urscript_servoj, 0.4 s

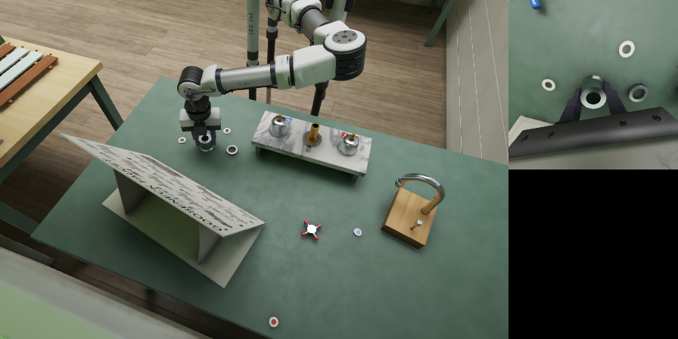R joints -43 98 99 118 87 78 82, 657 -114 25, 0 -1 -100, -40 92 -1, 40. Torso joints 591. Base. Camera 1125 220 719, -51 -19 -84, -34 94 0
servoj([-0.7473, 1.7184, 1.7217, 2.0571, 1.5123, 1.3630, 1.4390])
rq_move(163)
set_torso([0.591])
set_base([0.000, 0.000, 0.0000])

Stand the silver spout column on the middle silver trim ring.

servoj([-0.7864, 1.7740, 1.6327, 2.0712, 1.4242, 1.4112, 1.4648])
rq_move(253)
